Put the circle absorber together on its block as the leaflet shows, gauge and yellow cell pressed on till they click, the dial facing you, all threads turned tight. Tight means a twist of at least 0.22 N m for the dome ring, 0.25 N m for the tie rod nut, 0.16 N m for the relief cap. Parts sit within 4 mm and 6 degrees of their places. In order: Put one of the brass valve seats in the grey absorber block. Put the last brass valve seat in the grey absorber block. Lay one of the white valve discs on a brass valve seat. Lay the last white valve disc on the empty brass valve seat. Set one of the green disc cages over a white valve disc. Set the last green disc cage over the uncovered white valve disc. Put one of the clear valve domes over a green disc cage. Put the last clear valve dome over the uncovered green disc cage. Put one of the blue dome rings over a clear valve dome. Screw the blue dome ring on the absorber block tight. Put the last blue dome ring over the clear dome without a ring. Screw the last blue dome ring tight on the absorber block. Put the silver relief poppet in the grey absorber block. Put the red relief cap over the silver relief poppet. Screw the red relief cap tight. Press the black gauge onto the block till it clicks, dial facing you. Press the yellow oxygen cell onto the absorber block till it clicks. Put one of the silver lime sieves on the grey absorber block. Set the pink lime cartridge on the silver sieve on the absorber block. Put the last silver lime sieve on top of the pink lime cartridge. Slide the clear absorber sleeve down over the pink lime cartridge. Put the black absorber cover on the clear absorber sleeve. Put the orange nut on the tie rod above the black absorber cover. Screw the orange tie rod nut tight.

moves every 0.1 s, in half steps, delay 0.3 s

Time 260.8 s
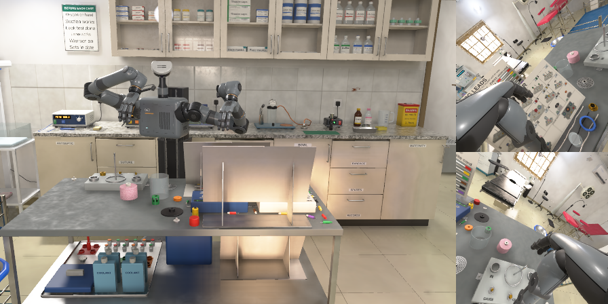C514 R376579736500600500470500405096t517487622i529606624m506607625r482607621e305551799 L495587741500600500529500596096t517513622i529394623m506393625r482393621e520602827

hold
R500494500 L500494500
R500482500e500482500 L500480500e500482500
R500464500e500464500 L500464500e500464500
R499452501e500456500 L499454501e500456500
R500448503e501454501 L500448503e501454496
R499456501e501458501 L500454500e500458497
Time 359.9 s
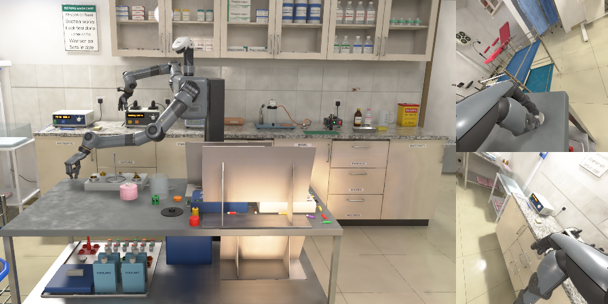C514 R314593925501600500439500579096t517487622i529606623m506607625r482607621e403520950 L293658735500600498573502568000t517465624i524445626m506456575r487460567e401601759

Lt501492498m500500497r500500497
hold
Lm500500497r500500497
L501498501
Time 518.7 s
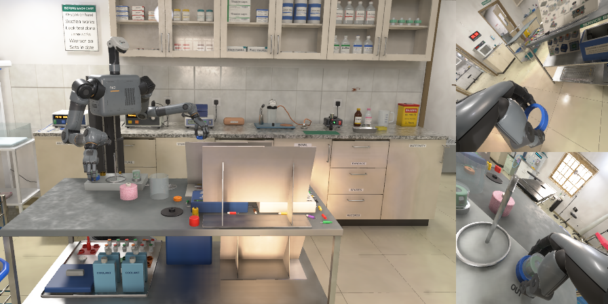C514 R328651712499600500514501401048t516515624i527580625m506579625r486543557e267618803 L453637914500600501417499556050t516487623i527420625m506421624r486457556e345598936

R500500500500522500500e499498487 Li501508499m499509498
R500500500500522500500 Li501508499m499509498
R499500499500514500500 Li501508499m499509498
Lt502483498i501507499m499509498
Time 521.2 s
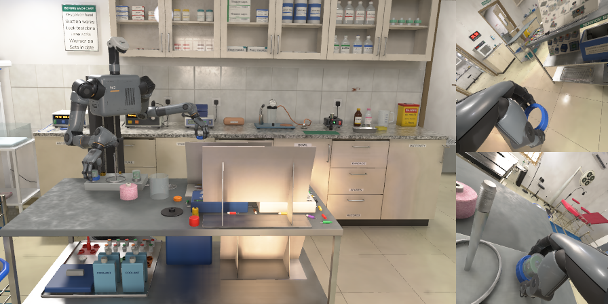C514 R328650712499600500463500407048t516515623i527579625m506579625r486543557e274619796 L453637914500600501417499556050t517487624i527420625m506421624r486457556e345598936

R499500501500510500500 Li501508499m499509498
R500500500500520500500 Li501508499m499509498
R499500499500524500500 Li501508499m499509498
R500500500500522500500e512500486 Li501507499m499509498
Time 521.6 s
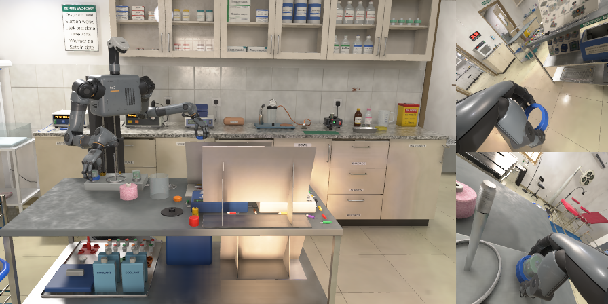C514 R328650712499600500461500408048t516515623i527580625m506579625r486543557e275619796 L453637914500600501417499556050t517487624i527420625m506421624r486457556e345598936

R497500500500514500500 Li501507499m499509498
R497500500 Li501508499m499509498
Rt508533492 Li501508499m499509498
Li501508500m499509498
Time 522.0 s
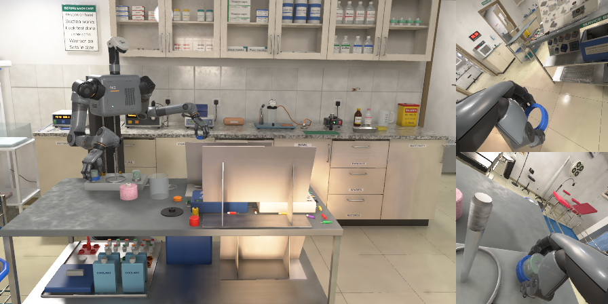C514 R329650712499600500448499415048t514515623i527579625m506579625r486543557e277619794 L453637914500600501417499556050t517487624i527420625m506421624r486457556e345598936

R497500500500504500500 Lt500483498i501508500m499509498
R497500500500512500500 Li501508499m499509498
R499500501500520500500 Li501508499m499509498
R499500501500524500500e516500485 Lt501483498i501507499m499509498
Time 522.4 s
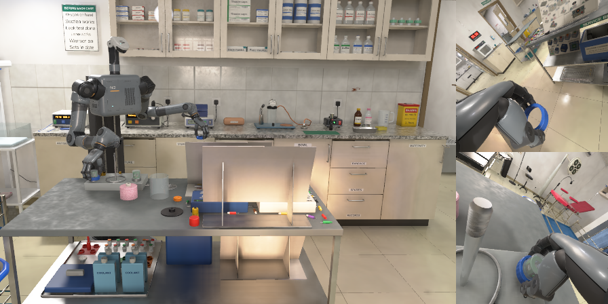C514 R329650712499600500448500415048t516515623i527579625m506579625r486543557e278620794 L453637914500600501417499556050t517487624i527420625m506421624r486457556e345598936

R499500501500524500500e506498475 Lt502483498i501507499m499509498
R497500500500516500500t509533491 Li501507499m499509498
Li501507499m499509498
Rt512533492 Li501507500m499509498
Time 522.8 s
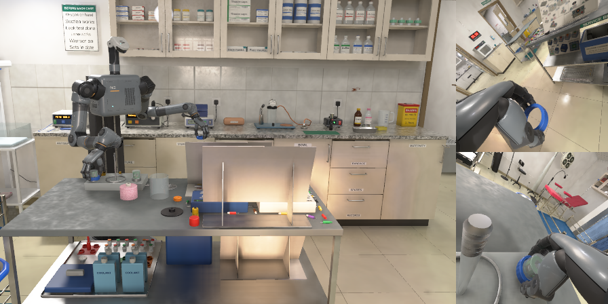C514 R329650712499600500437499422048t514515623i526579625m506579625r486543557e280620792 L453638914500600501417499556049t516487623i527421625m506421624r486457556e345598936

Li501507500m499509498
Rt509526495i499488498m500487497 Li501508499m499509498
Rt503509499i500496499m500495499 Li501508499m499509498
Rt499500500i500501500m500501500 Li501508499m499509498
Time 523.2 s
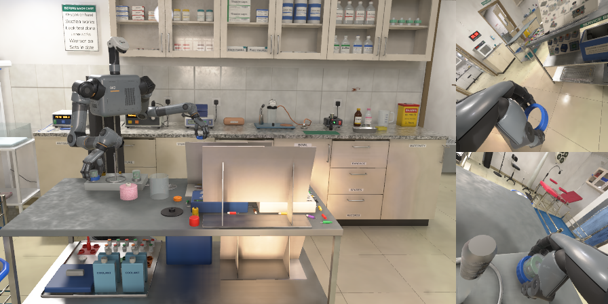C514 R329650712499600500435499424048t513515623i526579625m506579625r486543557e280620791 L453637914500600501417499556050t516487623i527420625m506421624r486457556e345598936

Rt500499500i500501500m500501500 Li501507499m499509498
Rt500499500i500502500m500502500 Li501507499m499509498
Rt500499500i500502500m500503500 Li501507499m499509498
Rt501494500i501505500m500506500r500499501 Li501507500m499509498
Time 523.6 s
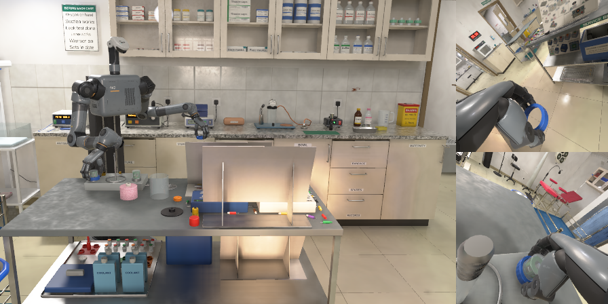C514 R328650712499600500434499425052t513512623i527581624m506580625r486543557e280620791 L453637914500600501417499556050t516487623i527421625m506421624r486457556e345598936

Rt503492500i501506500m500506500r500499505 Li501507500m499509498
Rt503495500i500503500m500503499r500499505 Li501508500m499509498
Rt502499500r500499505 Li501508499m499509498
R501496501t501502500r500499505 Li501508499m499509498
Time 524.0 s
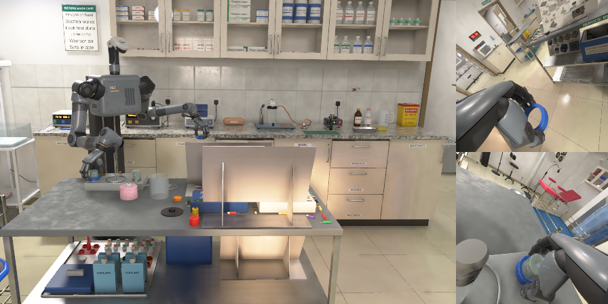C514 R328651712499600500433499426060t513509623i527584625m506585625r487542557e281620791 L453637914500600501417499556050t516487623i527420625m506421624r486457556e345598936

R501480501t501502500r500499504 Li501507499m499509498
R500460500r500500503 Li501507499m499509498
R499448499 Li501507499m499509498
R499442496r500500501 Li501507499m499509498
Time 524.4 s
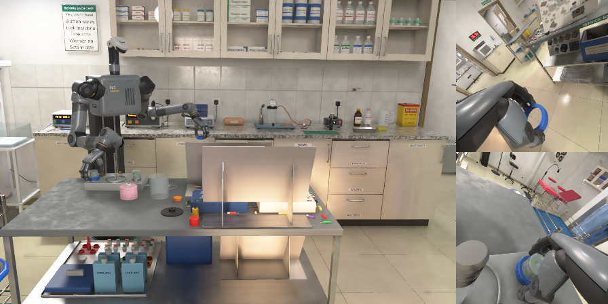C514 R328650712499600500433499426064t516506623i527586625m506586624r487540564e281620791 L453637914500600501417499556050t516487623i527421625m506421624r486457556e345598936

R493452482501498501500 Li501507499m499509498
R484466463501496501500e495490466 Li501507500m499509498
R465466444500492500500e482486462 Li501507500m499509498
R447462434500490500500e475486463 Li501508500m499509498
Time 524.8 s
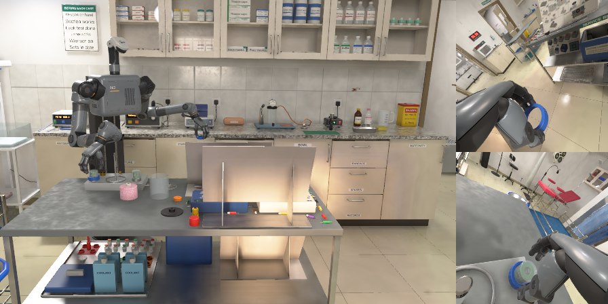C514 R328638711499600500433499425063t516507623i527586625m506586624r487540566e283619787 L453637914500600501417499556050t516487623i527420624m506421624r486457556e345598936

R430460440500490500500e465486470 Li501508499m499509498
R420458449500490500500e456486481 Li501508499m499509498
R413460462499490499500e451486492 Li501507499m499509498
R410462473497490500500 Lt502483498i501507499m499509498
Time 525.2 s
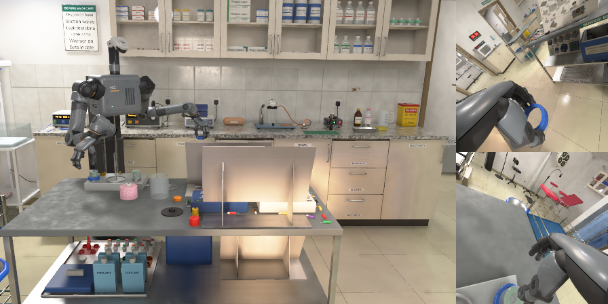C514 R321631701499600501437500422063t516507623i527586625m506586624r487540567e280617781 L453637914500600501417499556050t516487623i527420625m506421624r486457556e345598936

R404462482499490501500 Li501507499m499509498
R403464489500490500500 Li501507499m499509498
R402466494500490500500 Li501508499m499509498
R402466500499490501500 Li501508500m499509498
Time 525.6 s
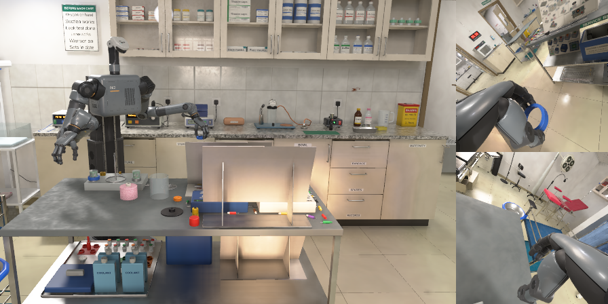C514 R300621691499600500444500417063t516507623i527586625m506586624r487540567e267613779 L453637914500600501417499556050t517487624i527420625m506421624r486457556e345598936

R404468507499492501500 Li501507500m499509498
R401468513500492500500e453484529 Li501508499m499509498
R402468517500490500500 Li501508499m499509498
R404468521501490501500 Li501508499m499509498
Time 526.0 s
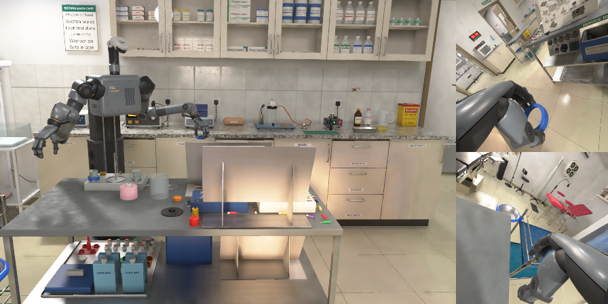C514 R278614690499600500451500413063t516507623i527586625m506586624r487540567e257610784 L453637914500600501417499556050t517487624i527420625m506421624r486457556e345598936

R405470526501492501500 Lt501483498i501507499m499509498
R408470531500492500500 Li501507499m499509498
R409470536500492500500 Li501507499m499509498
R410470540499492501500 Li501508500m499509498
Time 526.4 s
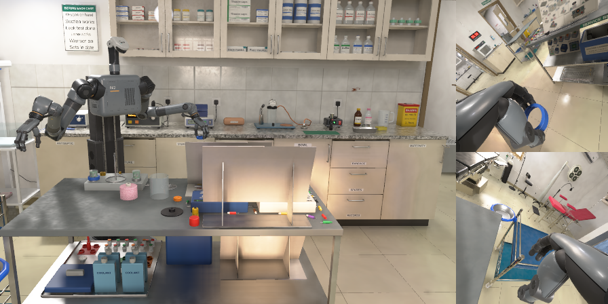C514 R256607695499600501458500409063t516507623i527586625m506586624r487540567e248607791 L453637914500600501417499556050t517487624i527421625m506421624r486457556e345598936

R412470544499492501500 Li501508500m499509498
R413470548500492500500e474482536 Li501508499m499509498
R417470553501490501500 Li501508499m499509498
R424472554501490501500 Li501507499m499509498
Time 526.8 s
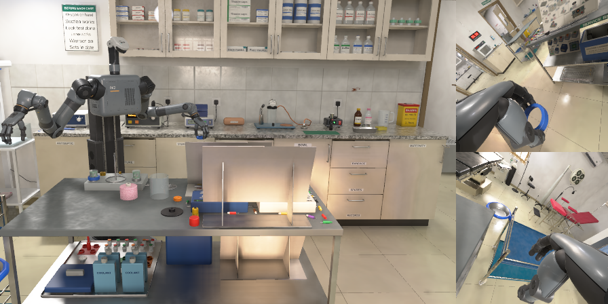C514 R236600703499600500464500407063t516507623i527586625m506586624r487540567e243605799 L453637914500600501417499556050t517487624i527420625m506421624r486457556e345598936

R440478547500494500500 Li501507499m499509498
R457484536500496500500 Li501507499m499509498
R479492518 Li501508499m499509498
Li501508500m499509498
